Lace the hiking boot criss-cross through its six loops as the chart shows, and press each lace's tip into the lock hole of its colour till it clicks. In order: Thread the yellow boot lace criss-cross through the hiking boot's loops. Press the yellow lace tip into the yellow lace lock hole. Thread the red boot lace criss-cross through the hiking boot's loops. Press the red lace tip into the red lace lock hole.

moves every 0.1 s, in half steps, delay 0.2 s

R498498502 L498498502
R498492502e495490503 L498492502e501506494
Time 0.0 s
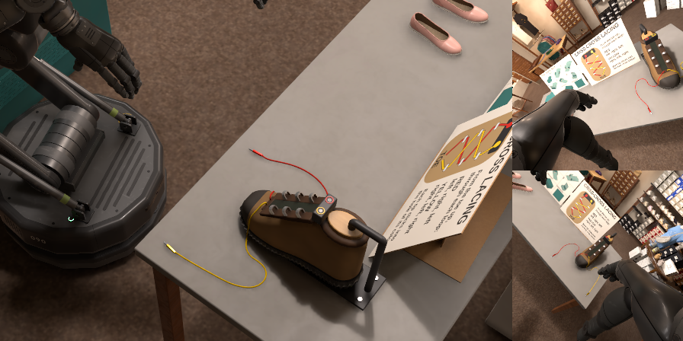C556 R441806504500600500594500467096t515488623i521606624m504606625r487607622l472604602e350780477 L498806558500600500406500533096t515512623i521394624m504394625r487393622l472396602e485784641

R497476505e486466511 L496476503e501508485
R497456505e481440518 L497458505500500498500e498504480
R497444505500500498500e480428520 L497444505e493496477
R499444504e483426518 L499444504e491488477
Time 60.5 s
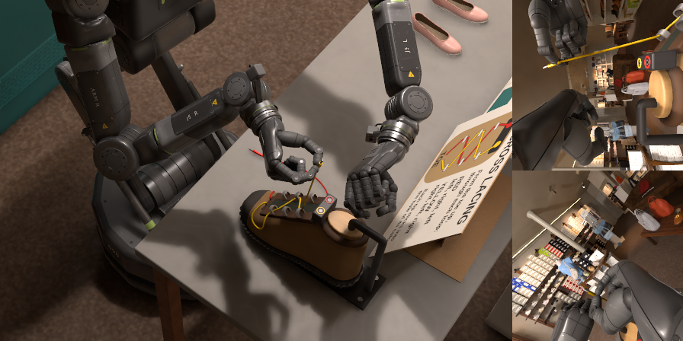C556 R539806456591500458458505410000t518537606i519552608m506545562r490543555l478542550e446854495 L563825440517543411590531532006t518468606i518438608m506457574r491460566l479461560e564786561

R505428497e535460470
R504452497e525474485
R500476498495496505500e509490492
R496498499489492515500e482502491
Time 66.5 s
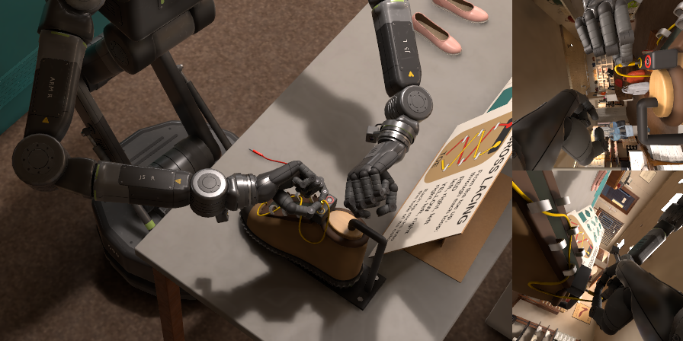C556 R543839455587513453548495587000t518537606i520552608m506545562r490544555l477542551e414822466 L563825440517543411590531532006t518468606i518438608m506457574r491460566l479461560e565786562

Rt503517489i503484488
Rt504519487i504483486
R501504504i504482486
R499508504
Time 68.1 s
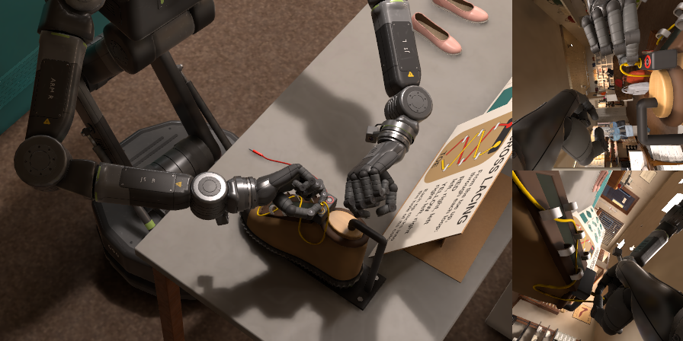C556 R543841456587513453548495587000t516538606i519552608m506545563r490543556l478542551e414824467 L563826440517543411590531532006t518468606i518438608m506457574r491460566l479461560e564786561

hold
hold
R501496504
Rt503515491i503487490
Rt501505497i501495497
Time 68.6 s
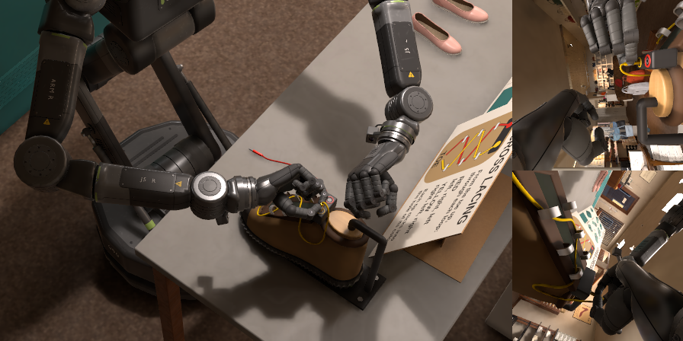C556 R543841455587513453548495587000t517538606i519552608m506545563r490543556l478542551e414824466 L563825440517543411590531532006t518468606i518438608m506457574r491460566l479461560e565786562

Rt500499500i500501500
Rt500499500
R500498502t500498500i500502500
Rt500498500i500503500
Rt500494500i499507500m500499502r500499501l500499501
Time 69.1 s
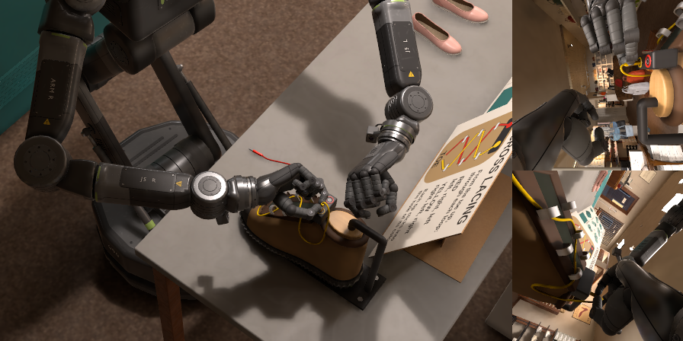C556 R543841456587513453548495587000t517536606i519553608m506545563r490543556l478542551e414824467 L563825440517543411590531532006t518468606i518438608m506457574r491460566l479461560e565786562

Rt501495501i499508500m500499505r500497503
Rt500498501m500500506r500498506l501498505
R498498502t500501500m500500506r500500505l501499504
R497498505t500501500m500500506r500500503
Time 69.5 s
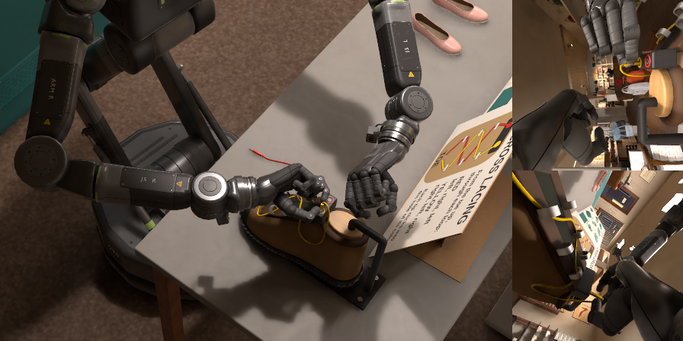C556 R543841456587513453548495587007t517531606i518561608m506544567r490540559l478540553e414824467 L563825440517543411590531532006t518468606i518438608m506457574r491460566l479461560e565786562

R486496511m500499505r500500502l500500502
R475492517r500500502
R464488522r500500502l500500502
R457488529500500502500r500500502l500500502
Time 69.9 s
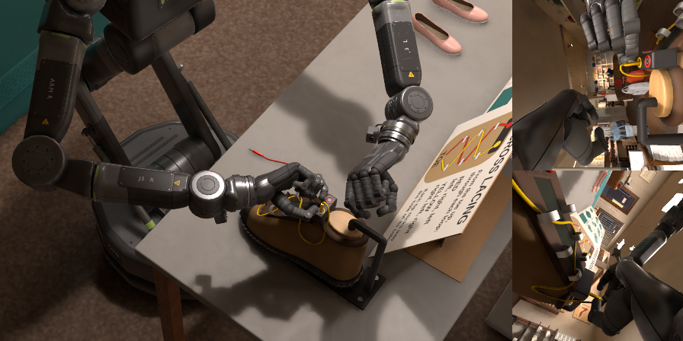C556 R541840457587513452548495587006t517532606i518562608m507543574r490541563l478539557e411824467 L563826440517543411590531532006t518468606i518438608m506457574r491460566l479461560e565786562

R450494545504500509500
R450502563510500520500r500500502l500500501
R459514570516500527500l501500501
R471524569521500532500
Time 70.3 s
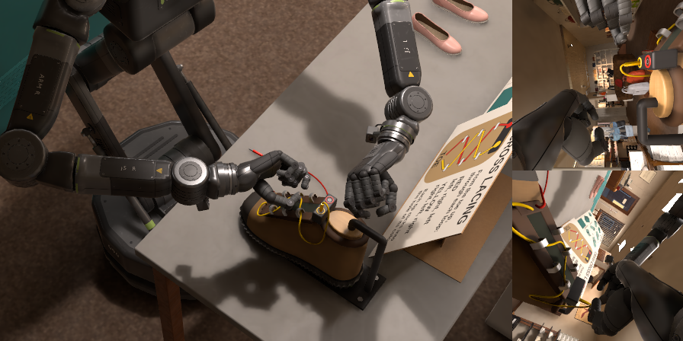C556 R531840465586520453549495587006t517532606i518562608m507543574r490541566l478539559e403816466 L563825440517543411590531532006t518468606i518438608m506457574r491460566l479461560e565786562

R479530570521500534500
R478532574524500538500
R476538581525500544500
R471542586526502548500
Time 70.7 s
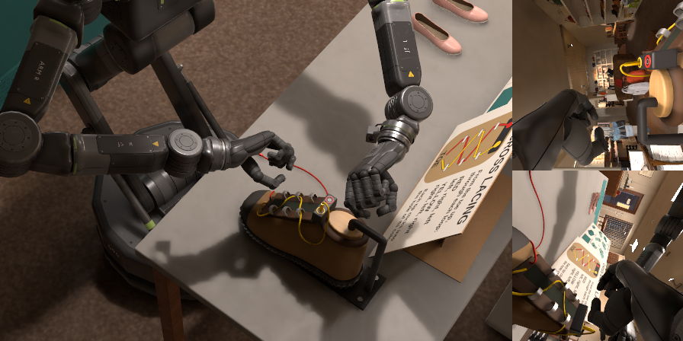C556 R526846479579545457550494586006t517532606i518562608m507543574r490541566l479539559e406797461 L563826440517543411590531532006t518468606i518438608m506457574r491460566l479461560e565786562

R469544590526502550500
R473548589529500551500
R482550581529500553500
R492554569529502551500
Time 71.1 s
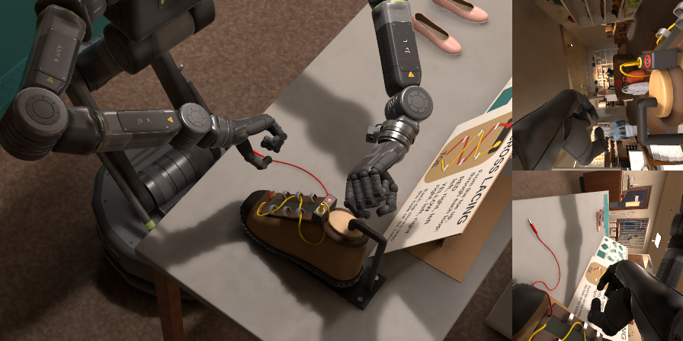C556 R520857496559575468553494585006t517532606i518562608m507543574r490541566l479539559e422779459 L563825440517543411590531532006t518468606i518438608m506457574r491460566l479461560e565786562

R500554561528502549500
R502546549525500542500
R503530534519500531500
R501522524513500522500
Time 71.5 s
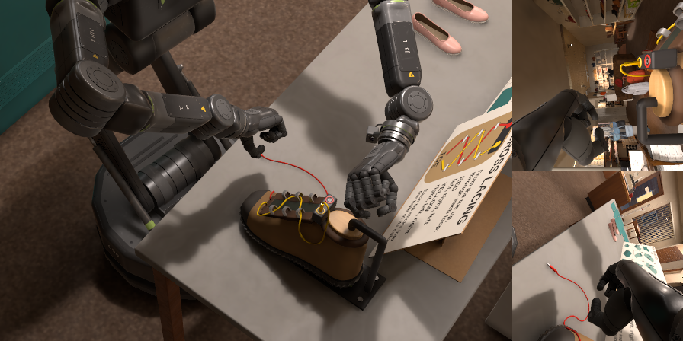C556 R518868508530594484555497583006t517532606i518562608m507543574r490541566l479539559e446768464 L563826440517543411590531532006t518468606i518438608m506457574r491460566l479461560e564786562

R500520522512500518500
R500520522512500518500e542506516
R502530530515502525500e551516518
R501546543522502538500e568534525
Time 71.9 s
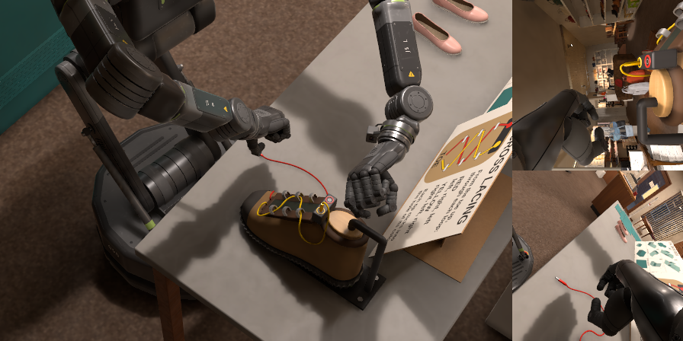C556 R517873513517598492556497583006t517532606i518562608m507543574r490541566l479539559e457765469 L563825440517543411590531532006t518468606i518438608m506457574r491460566l479461560e565786562

R499562547523502542500e575552528
R502568538519502535500e559564521
R501564524513500522500e539568510 Le499502496
R498554513e516562501
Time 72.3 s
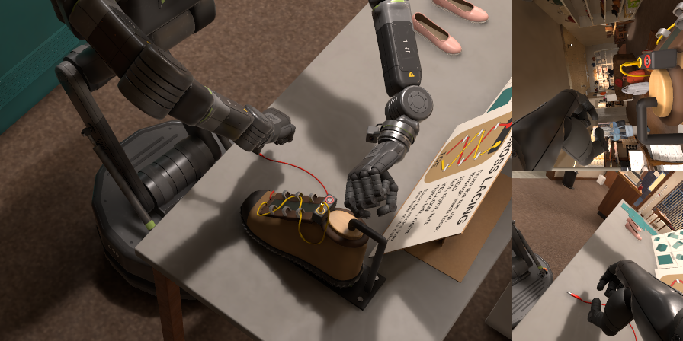C556 R517884521492599506557500582006t517532606i518562608m507543574r490541566l479539559e470774474 L563825440517543411590531532006t518468606i518438608m506457574r491460566l479461560e564786561

R499532504502500502500e501536496
Re497518496
R500500500
hold
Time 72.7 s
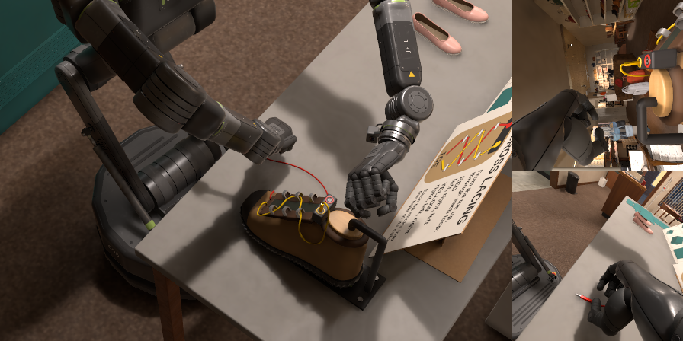C556 R517892523487599509557500582006t517532606i518562608m507543574r490541566l479539559e472783474 L563825440517543411590531532006t518468606i518438608m506457574r491460566l479461560e565785562

hold
hold
hold
R498498500
hold
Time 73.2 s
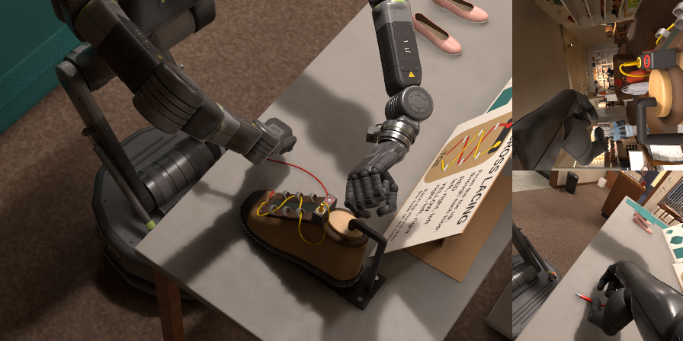C556 R517892523487599509557500582006t517532606i518562608m507543574r490541566l479539559e472783474 L563825440517543411590531532006t518468606i518438608m506457574r491460566l479461560e564786561

R498498500
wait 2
R494512501
R490524500498498500500e494530493
R492528500e494536493
R496520501e495528495
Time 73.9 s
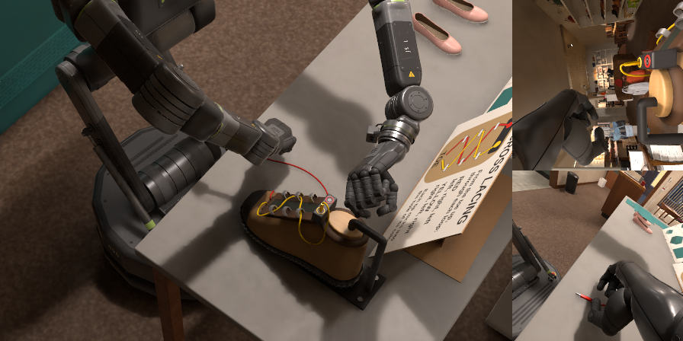C556 R516894522487599509557500582006t517532606i518562608m507543574r490541566l479539559e471785473 L563825440517543411590531532006t518468606i518438608m506457574r491460566l479461560e564786561

R500510500e495518497
R498508502
R498504502
hold
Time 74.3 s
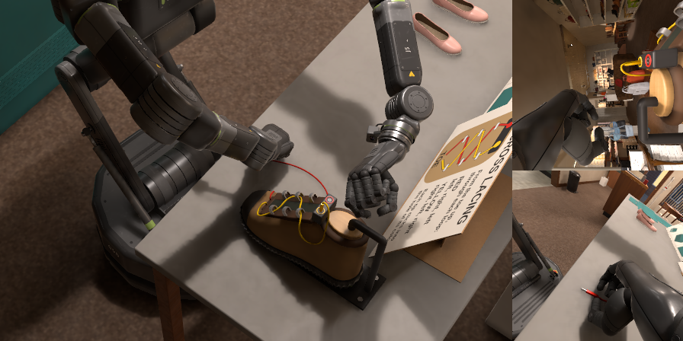C556 R515898522487599508556500583006t517532606i518562608m507543574r490541566l479539559e470789472 L563825440517543411590531532006t518468606i518438608m506457574r491460566l479461560e565786562

Rt500502500i500497500
Rt500505500i500495500
hold
Ri501495500
Ri501495500
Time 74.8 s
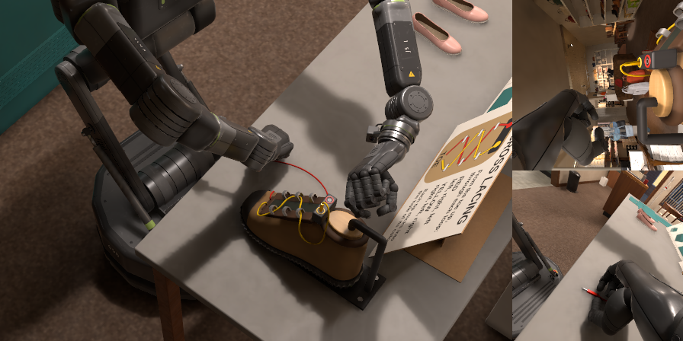C556 R515898522487599508556500583001t517535606i518559608m507543574r490541566l479539559e470789472 L563825440517543411590531532006t518468606i518438608m506457574r491460566l479461560e565786562

Rt500501500i500495500
Rt500502500i500496500
Rt500500499i500499499r500500499
Rt501502498i501498498m500500498r500500498l500500499
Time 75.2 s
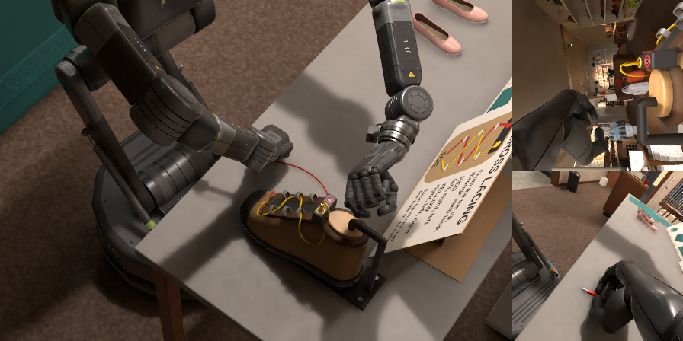C556 R515898522487599508556500583000t517537606i519554608m507543574r490541566l479539559e470789472 L563825440517543411590531532006t518468606i518438608m506457574r491460566l479461560e565786562

R498492500t501504498i501496498m500500497r500500497l500500498
R498482502r500500497l500500498
R500468502t500504499m500500498l500500498
R500464502t500505498i500495498m500500497r499501498l500501498
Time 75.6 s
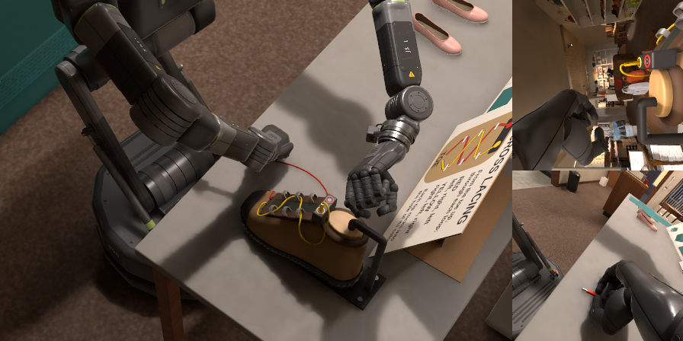C556 R515897522487599508556500583000t518537606i519553607m507543572r491541564l479539558e470788472 L563826440517543411590531532006t518468606i518438608m506457574r491460566l479461560e565786562

R500474500i501494497m500500497r499500497l500500498
R498488502m500500497r500500497l500501498
Ri501495497m500500497r500500497l500501498
Rm500500497r500501497l501501498
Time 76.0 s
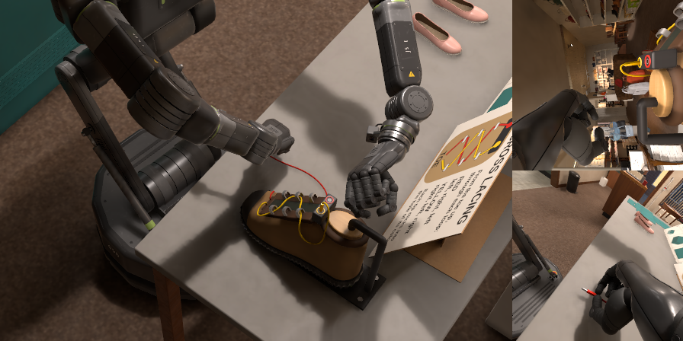C556 R515892522487599508556500583000t518537606i519553608m507544568r490541561l479540555e470784472 L563825440517543411590531532006t518468606i518438608m506457574r491460566l479461560e565786562

Rm500500497l500501498
R498492500
R498484500m500501498r500501498l500501498
R500474498500506498500 L497496505502500502500
